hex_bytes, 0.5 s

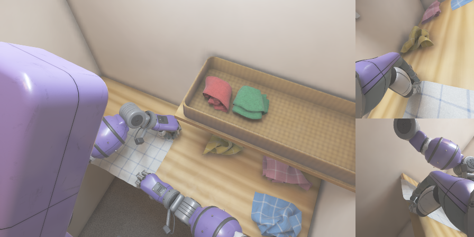R -174 939 259, -46 81 36, -64 -59 50, 8, tips 15 37 124, 21 58 125, 4 60 125, -12 58 122. L -74 931 445, 4 100 1, -97 4 -24, 4, tips 15 -38 124, 21 -56 125, 4 -57 125, -13 -56 122. Base. Camera 1748, -4 87 49, 100 5 0

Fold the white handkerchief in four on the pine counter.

7FF85A79F82B80C7E6FE880385F8038007A280480079080F7FF78D8027FE82479580A7F781DF978067DB7F880580B80280182380D800846801800800800
